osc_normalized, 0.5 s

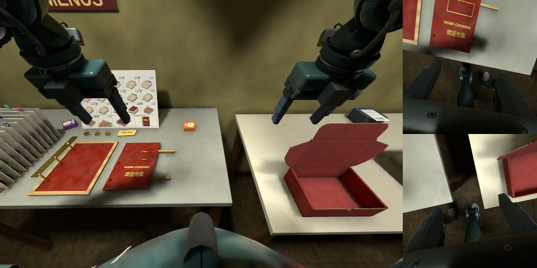R 388 -216 381, 22 0 -97, 0 -100 0, 80. L 385 216 383, 21 -1 -98, 0 -100 1, 79. Base. Head 0 42. Camera 113 0 578, 74 0 -67, 0 -100 0

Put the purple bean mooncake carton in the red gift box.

[0.000, 0.000, 0.000, 0.000, 0.000, 0.000, -0.45, 0.000, 0.000, 0.000, 0.000, 0.000, 0.000, -0.43, 0.123, 0.280, 0.002, 0.000, 0.000]
